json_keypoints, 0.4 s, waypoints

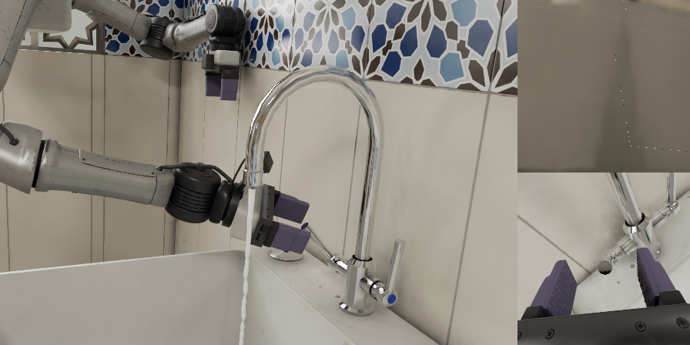R 381 -539 970, 89 -37 -26, -44 -84 -31, 67. L 449 -4 1131, 0 0 -100, 0 -100 0, 94. Camera -20 -1191 1220, 43 87 -22, 90 -43 7
{"right": {"points": [273.8, -493.9, 1001.1, 400.1, -501.9, 983.8, 361.6, -575.6, 957.1]}, "left": {"points": [448.9, -3.9, 1250.8, 448.8, -61.0, 1130.8, 448.8, 53.0, 1130.8]}}

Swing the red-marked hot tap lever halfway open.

{"right": {"points": [218.2, -456.3, 1036.7, 350.4, -453.2, 1024.0, 300.3, -549.5, 989.6]}, "left": {"points": [448.8, -3.9, 1250.7, 448.8, -60.9, 1130.7, 448.8, 53.1, 1130.7]}}
